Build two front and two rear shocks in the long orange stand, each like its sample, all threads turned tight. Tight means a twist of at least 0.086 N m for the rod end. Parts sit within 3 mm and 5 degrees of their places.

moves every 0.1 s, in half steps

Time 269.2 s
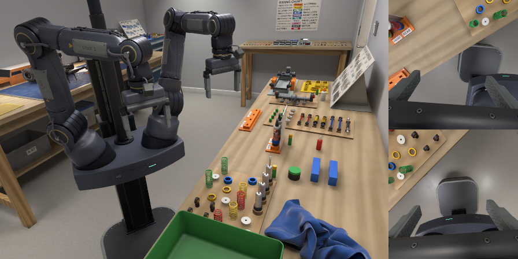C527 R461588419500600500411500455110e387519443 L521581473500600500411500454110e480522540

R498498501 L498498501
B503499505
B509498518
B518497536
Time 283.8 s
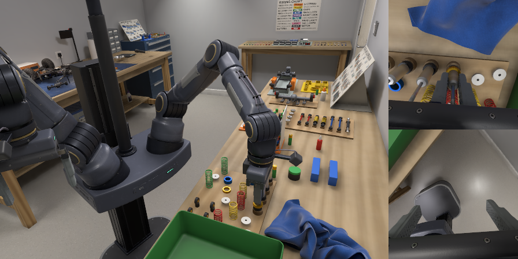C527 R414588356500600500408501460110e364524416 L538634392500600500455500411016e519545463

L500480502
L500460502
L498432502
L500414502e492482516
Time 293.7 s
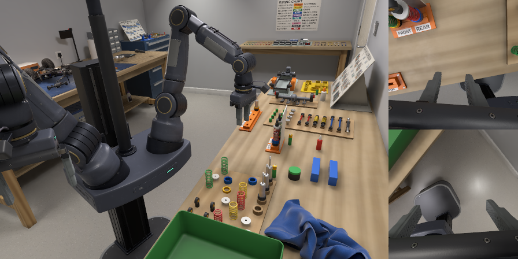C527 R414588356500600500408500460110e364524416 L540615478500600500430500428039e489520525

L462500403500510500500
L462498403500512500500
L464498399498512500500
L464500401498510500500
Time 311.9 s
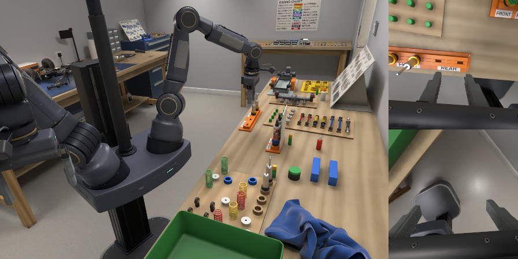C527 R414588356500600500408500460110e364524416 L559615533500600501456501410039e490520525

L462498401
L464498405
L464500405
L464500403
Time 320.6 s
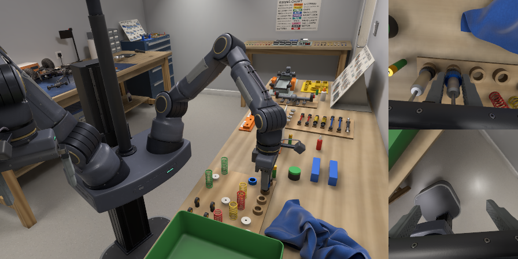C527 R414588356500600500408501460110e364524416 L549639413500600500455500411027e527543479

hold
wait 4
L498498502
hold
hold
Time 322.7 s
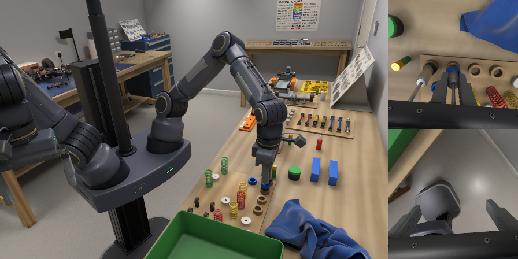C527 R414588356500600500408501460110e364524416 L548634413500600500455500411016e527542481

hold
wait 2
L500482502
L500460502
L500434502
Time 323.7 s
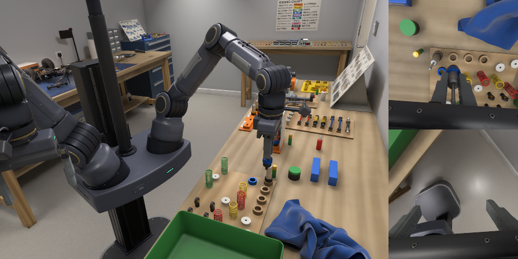C527 R414588356500600500408501460110e364524416 L549609413500600500455500411016e521535485

L500450510
L501468530
L505480554
L508490580
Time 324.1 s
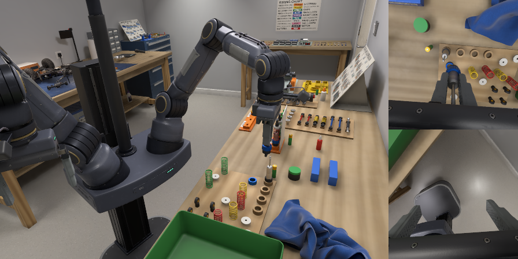C527 R414588356500600500408501460110e364524416 L549603422500600500455500411016e518532491

L510496598
L510498606
L508500604
L510500604
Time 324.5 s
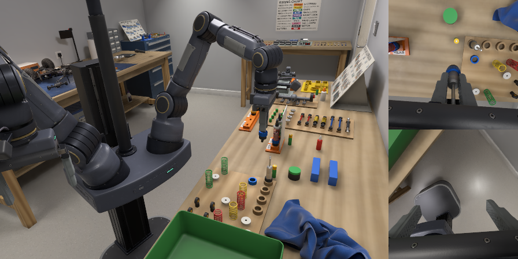C527 R414588356500600500408501460110e364524416 L552603444500600500455500411016e511526507

L510498606
L510498606
L510498606502498500500
L510498606
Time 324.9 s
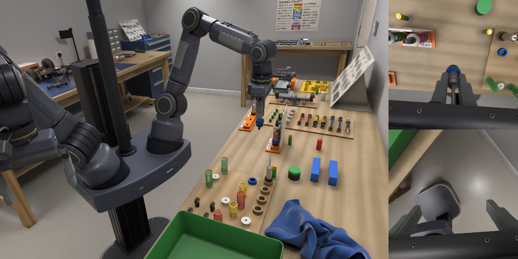C527 R414588356500600500408501460110e364524416 L554603468500600500455500410016e501523519

L508498604
L508498606
L510498606
L510500606
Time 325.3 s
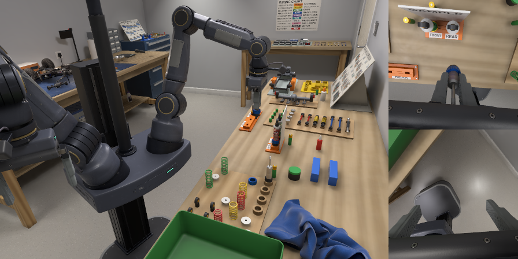C527 R414588356500600500408501460110e364524416 L557602491500600500455500410016e491520524

L510500606
L510498604
L510500602500498500500
L510506604
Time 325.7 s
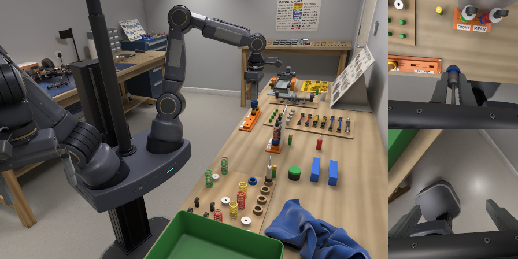C527 R414588356500600500408501460110e364524416 L559603514500600500456500410016e486519525

L510512606
L510520602
L508532598
L508550586
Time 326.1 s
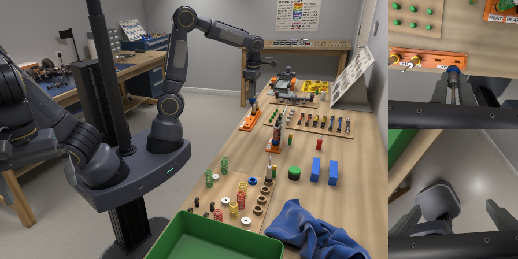C527 R414588356500600500408501460110e364524416 L561609536500600499456499410016e489520525

L507566572
L505574552
L501574532
L500556514
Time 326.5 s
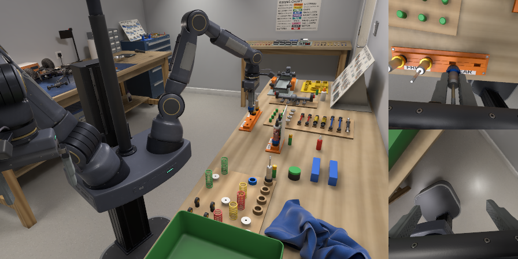C527 R414588356500600500408501460110e364524416 L562625546500600500456500410016e499523525

L498536504
L498516500
hold
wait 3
L500498498
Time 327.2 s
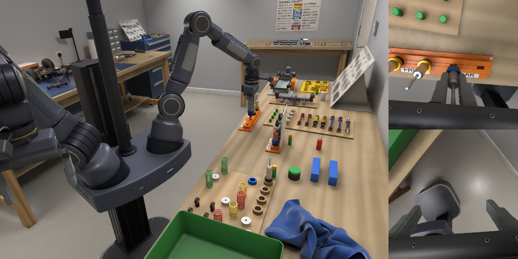C527 R414588356500600500408500460110e364524416 L562628546500600500456500410016e502525525

L498498496
L498498498
hold
hold
hold
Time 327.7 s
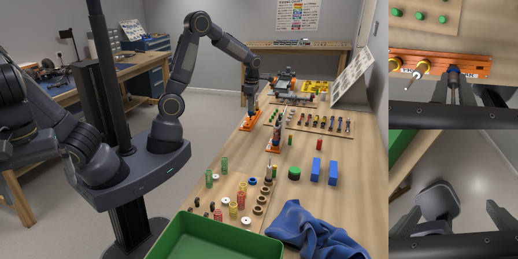C527 R414588356500600500408500460110e364524416 L562628546500600500456500410016e502524525

L498506500
L498516500
L498520502
L498518502
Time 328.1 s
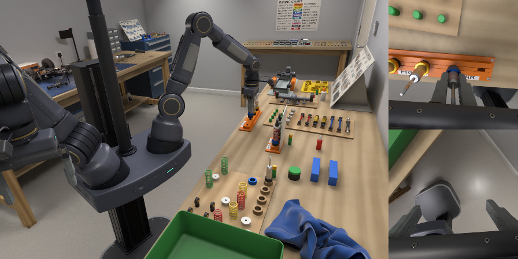C527 R414588356500600500408500460110e364524416 L562632546500600500456500410016e503525525

L498516500
L498510500e504504508
L498504500
hold
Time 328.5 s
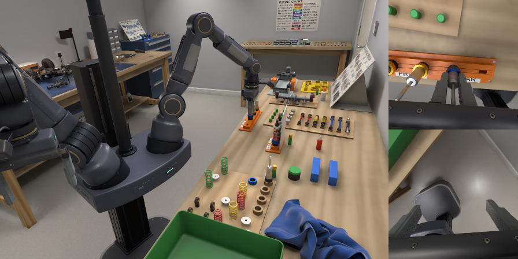C527 R414588356500600500408500460110e364524416 L562634546500600500456500410016e504526527

hold
hold
L498498500500500500514
hold
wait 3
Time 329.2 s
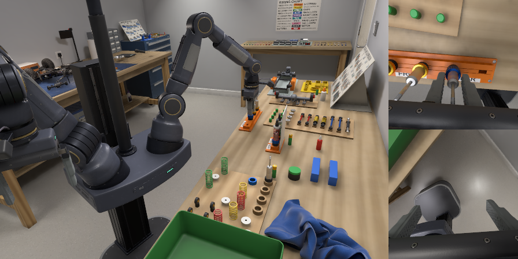C527 R414588356500600500408500460110e364524416 L562634546500600500456500410030e504526527

hold
hold
hold
L500482500
L500460500
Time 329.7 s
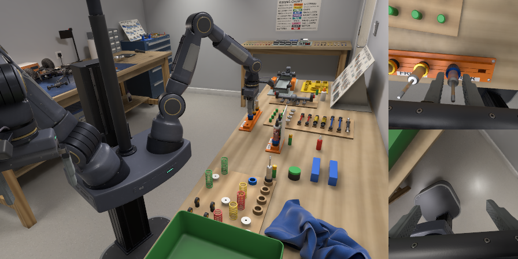C527 R414588356500600500408500460110e364524416 L563631546500600500456500410030e504526526

L498438500
L498428500500500500509
L498438496
L496456488
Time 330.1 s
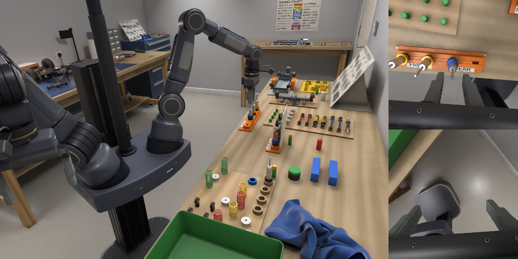C527 R414588356500600500408500460110e364524416 L562618545500600500456500410030e497522525

L493472462
L487486434500498500500
L482494412500496500500
L480498400500494500500
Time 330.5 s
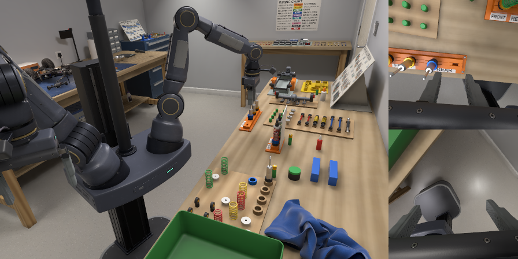C527 R414588356500600500408500460110e364524416 L559615529500600500458500409039e491520525

L480500396500494500500
L480500394498494500500
L480498394498494500500
L482498396500492500500
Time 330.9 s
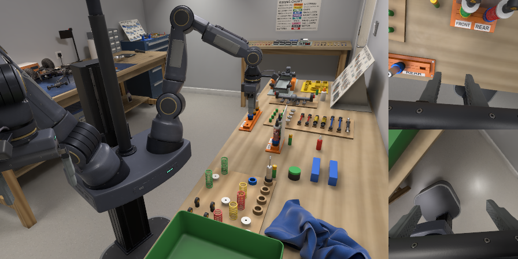C527 R414588356500600500408500460110e364524416 L555615505501600500463501407039e488520525

L480500394500492502500
L480500396498494502500
L480500396498494500500
L480500394498492500500
